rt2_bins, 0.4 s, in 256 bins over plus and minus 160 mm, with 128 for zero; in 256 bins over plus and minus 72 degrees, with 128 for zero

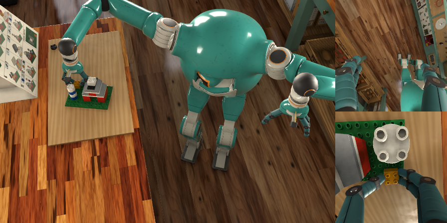R 269 -602 842, 1 -5 -100, 18 -98 5, 25, tips 0 -21 144, 12 22 146, -12 22 146. L 370 297 1032, 1 0 -100, 0 -100 0, 126, tips 0 75 145, 12 -74 147, -12 -74 147. Base. Camera 1152 112 2158, -53 -17 -83, -29 96 -1

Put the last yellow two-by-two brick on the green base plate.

0 128 128 124 129 128 128 234 128 128 128 128 128 128 128 128 128 128 128 128 128 128 128 0 128 128 128 128 128 128 128 128 128 128 128 128
